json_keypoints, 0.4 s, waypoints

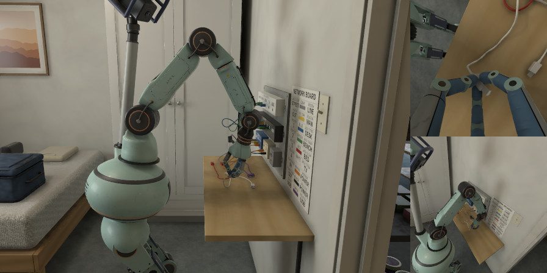R 335 -80 897, -19 26 -95, 92 -29 -26, 9, tips 0 -10 144, 12 3 146, -14 5 146. Base. Camera -144 -1226 1344, 29 93 -23, 96 -30 1
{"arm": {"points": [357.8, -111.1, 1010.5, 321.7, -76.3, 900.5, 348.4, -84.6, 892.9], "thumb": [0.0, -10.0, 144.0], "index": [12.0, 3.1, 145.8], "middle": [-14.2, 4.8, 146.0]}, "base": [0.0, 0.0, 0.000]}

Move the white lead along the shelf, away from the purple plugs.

{"arm": {"points": [346.4, -131.6, 1001.4, 322.9, -78.6, 895.9, 338.1, -89.4, 888.9], "thumb": [0.0, -9.8, 143.6], "index": [-5.8, 2.7, 136.9], "middle": [3.7, 1.8, 137.0]}, "base": [-0.1, 0.0, 0.000]}
